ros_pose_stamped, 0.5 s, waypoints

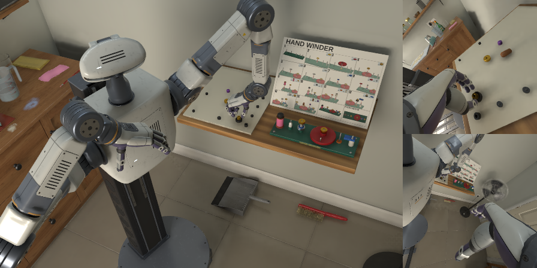R 298 -118 458, -1 0 -100, 18 98 0, 96, tips 15 -12 123, 21 106 124, 4 106 125, -13 107 122, -28 104 102. L 72 494 47, 0 -1 -100, 95 31 0, 24, tips 15 -27 125, 23 -66 125, 6 -67 126, -10 -40 66, -21 -39 59. Base. Camera 935 -439 1186, -55 46 -70, 70 71 -9
right_pose: {position: {x: 0.2983, y: -0.1181, z: 0.4577}, orientation: {x: -0.093, y: -0.996, z: 0.001, w: 0.003}}
right_gripper: {position: 0.0960}
right_thumb: {thumb_x: 0.0150, thumb_y: -0.0120, thumb_z: 0.1231}
right_index: {index_x: 0.0211, index_y: 0.1056, index_z: 0.1242}
right_middle: {middle_x: 0.0040, middle_y: 0.1063, middle_z: 0.1253}
right_ring: {ring_x: -0.0125, ring_y: 0.1067, ring_z: 0.1216}
right_little: {little_x: -0.0281, little_y: 0.1044, little_z: 0.1022}
left_pose: {position: {x: 0.0722, y: 0.4938, z: 0.0469}, orientation: {x: 0.587, y: 0.809, z: -0.002, w: 0.003}}
left_gripper: {position: 0.0241}
left_thumb: {thumb_x: 0.0150, thumb_y: -0.0273, thumb_z: 0.1247}
left_index: {index_x: 0.0235, index_y: -0.0662, index_z: 0.1255}
left_middle: {middle_x: 0.0064, middle_y: -0.0666, middle_z: 0.1255}
left_ring: {ring_x: -0.0097, ring_y: -0.0400, ring_z: 0.0659}
left_little: {little_x: -0.0212, little_y: -0.0389, little_z: 0.0594}
base: {forward: 0.0000, left: 0.0000, turn_left: 0.000}

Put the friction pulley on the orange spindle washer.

right_pose: {position: {x: 0.2991, y: -0.1178, z: 0.4582}, orientation: {x: -0.093, y: -0.996, z: 0.001, w: 0.003}}
left_pose: {position: {x: 0.0725, y: 0.4937, z: 0.0359}, orientation: {x: 0.591, y: 0.807, z: 0.001, w: -0.003}}
left_gripper: {position: 0.0242}
left_thumb: {thumb_x: 0.0151, thumb_y: -0.0271, thumb_z: 0.1247}
left_index: {index_x: 0.0237, index_y: -0.0659, index_z: 0.1257}
left_middle: {middle_x: 0.0064, middle_y: -0.0668, middle_z: 0.1256}
left_ring: {ring_x: -0.0097, ring_y: -0.0401, ring_z: 0.0664}
left_little: {little_x: -0.0213, little_y: -0.0390, little_z: 0.0599}
base: {forward: -0.0001, left: 0.0000, turn_left: 0.000}
